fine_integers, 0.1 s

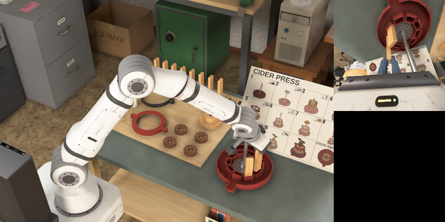R 491 -469 154, 43 -14 -89, 30 95 0, 11. Base. Camera -603 -826 1303, 63 42 -65, 52 -85 -5
49124,-46912,15377,4071,26475,-972,1081,0,0,0

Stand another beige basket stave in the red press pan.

49132,-46916,14956,4070,26476,-968,0,6,-5,2
